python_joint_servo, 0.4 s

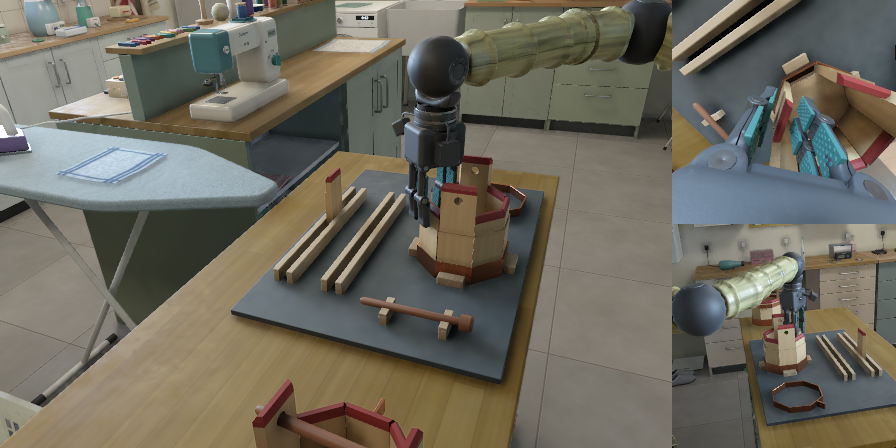R joints 99 52 85 103 -84 -90 -76, 749 -262 123, 0 0 -100, -80 -60 -1, 30. Torso joints 595. Camera 670 530 532, 26 -84 -48, -96 -27 -5
arm.servo_j([1.731, 0.908, 1.479, 1.793, -1.470, -1.579, -1.333])
arm.gripper.move(0.030)
torso.move(0.595)

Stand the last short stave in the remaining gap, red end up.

arm.servo_j([1.760, 0.906, 1.481, 1.788, -1.447, -1.599, -1.336])
